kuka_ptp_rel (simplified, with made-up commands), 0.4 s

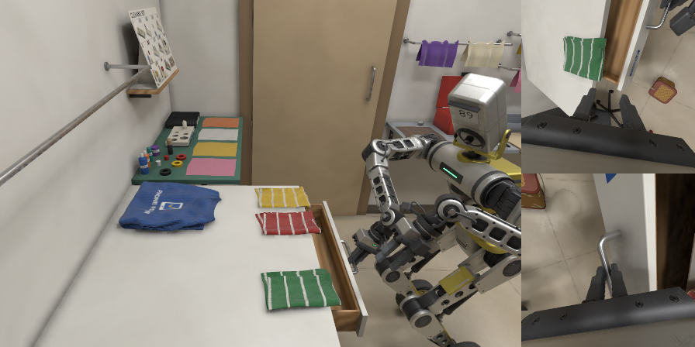R joints 97 -13 -116 76 72 -69 14, 485 112 702, 50 -6 -86, 86 -11 50, 12. L joints 102 71 -84 108 81 -75 -59, 510 325 903, 56 -7 -82, -81 11 -57, 43. Torso joints 217. Base. Camera 960 928 1526, -15 -87 -48, -99 16 2

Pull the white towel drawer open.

R: PTP_REL {A1 0.76, A2 0.11, A3 1.23, A4 4.94, A5 0.86, A6 -1.81, A7 3.66}
R: GRIP(0.5)
L: PTP_REL {A1 0.05, A2 -0.01, A3 0.03, A4 -0.02, A5 0.04, A6 -0.06, A7 -0.01}
